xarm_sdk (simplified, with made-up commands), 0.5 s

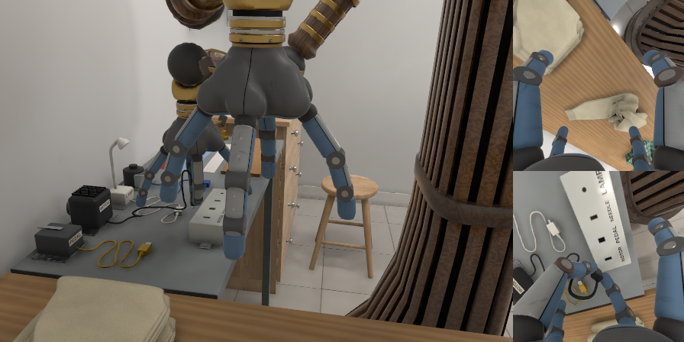R 495 183 103, -1 -2 -100, -43 90 -2, 13, tips 0 -17 178, 116 0 176, 0 16 178, -117 0 176. L 298 541 270, 0 0 -100, 0 -100 0, 195, tips 0 110 179, 110 0 179, 0 -110 179, -110 0 179. Camera 213 1013 484, 16 -92 -35, -98 -18 2
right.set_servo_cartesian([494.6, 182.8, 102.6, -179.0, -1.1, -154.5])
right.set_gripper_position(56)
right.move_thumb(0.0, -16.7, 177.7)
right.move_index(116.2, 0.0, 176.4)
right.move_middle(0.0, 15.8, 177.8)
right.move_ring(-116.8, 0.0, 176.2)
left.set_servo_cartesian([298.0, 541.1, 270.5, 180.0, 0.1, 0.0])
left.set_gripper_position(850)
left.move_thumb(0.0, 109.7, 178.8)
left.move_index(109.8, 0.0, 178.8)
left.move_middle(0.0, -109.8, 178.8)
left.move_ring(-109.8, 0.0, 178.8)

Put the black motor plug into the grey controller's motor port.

right.set_servo_cartesian([485.2, 182.5, 109.1, -179.0, -2.8, -127.7])
right.set_gripper_position(0)
right.move_thumb(0.0, 10.3, 158.8)
right.move_index(116.8, 0.0, 176.4)
right.move_middle(0.7, -23.7, 146.3)
right.move_ring(-116.4, 0.0, 176.4)
left.set_servo_cartesian([297.9, 541.0, 270.5, 180.1, 0.0, 0.0])
